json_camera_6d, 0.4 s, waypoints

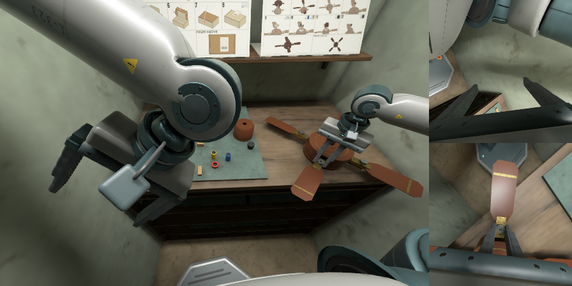R 408 69 597, 0 69 73, -69 -53 49, 24. L -190 102 269, -70 57 43, -71 -58 -39, 128. Base. Camera 555, 0 -68 -73
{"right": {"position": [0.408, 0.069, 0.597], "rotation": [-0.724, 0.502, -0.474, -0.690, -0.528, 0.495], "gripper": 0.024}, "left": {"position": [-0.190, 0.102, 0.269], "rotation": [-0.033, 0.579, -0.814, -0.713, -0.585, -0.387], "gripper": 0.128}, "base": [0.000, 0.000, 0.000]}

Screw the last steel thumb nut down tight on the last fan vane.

{"right": {"position": [0.408, 0.069, 0.597], "rotation": [-0.971, -0.175, 0.164, 0.240, -0.708, 0.664], "gripper": 0.000}, "left": {"position": [-0.190, 0.102, 0.269], "rotation": [-0.033, 0.579, -0.814, -0.713, -0.585, -0.387], "gripper": 0.128}, "base": [0.000, 0.000, 0.000]}
